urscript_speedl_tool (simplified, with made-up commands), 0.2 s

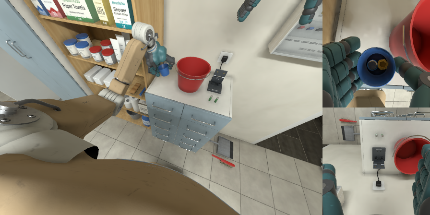R 379 110 469, 0 100 -1, -93 0 37, 156, tips 0 -96 181, 43 93 184, 14 93 184, -14 93 184, -43 93 184. L 13 418 616, 34 86 37, 94 -28 -19, 56, tips 0 43 179, 43 -39 183, 14 -39 183, -14 -39 183, -43 -39 183. Camera 599, 0 82 58, 100 0 0

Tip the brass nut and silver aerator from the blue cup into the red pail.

right: speedl(in_tool([0.000, 0.000, 0.000, 0.00, 0.00, 0.00]), a=5)
right: rq_move(0)
right: set_thumb([0.000, 0.000, 0.000])
right: set_index([0.000, 0.000, 0.000])
right: set_middle([0.000, 0.000, 0.000])
right: set_ring([0.000, 0.000, 0.000])
right: set_little([0.000, 0.000, 0.000])
left: speedl(in_tool([0.069, 0.127, -0.141, -0.20, -0.05, -1.10]), a=5)
left: rq_move(187)
left: set_thumb([0.000, 0.000, 0.000])
left: set_index([0.000, 0.000, 0.000])
left: set_middle([0.000, 0.000, 0.000])
left: set_ring([0.000, 0.000, 0.000])
left: set_little([0.000, 0.000, 0.000])
